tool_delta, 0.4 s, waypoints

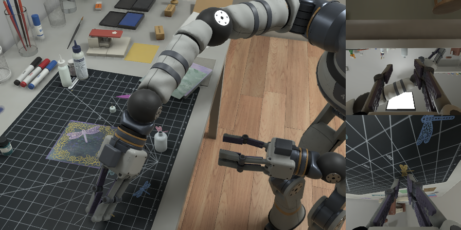R -154 618 397, -42 71 -56, 78 -4 -63, 18. L 129 607 553, -97 0 25, -25 0 -97, 52. Camera 648, 0 67 74, 100 0 0

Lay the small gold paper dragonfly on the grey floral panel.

R501490498504500504499 L500500500
